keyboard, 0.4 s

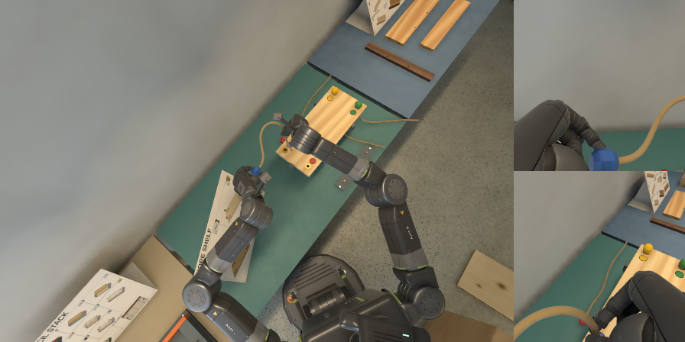R -19 924 460, -51 85 10, 46 17 87, 0, tips 15 37 125, 16 53 126, 6 45 62, -10 43 56, -22 42 51. L -122 895 299, 32 77 56, 87 0 -50, 13, tips 15 -27 124, 15 -65 125, 7 -45 62, -10 -43 56, -22 -42 51. Base. Camera 2162, -12 94 32, 99 13 0

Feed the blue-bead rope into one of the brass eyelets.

R> a2 f2 w2 j2 L> a3 f2 w2 x13
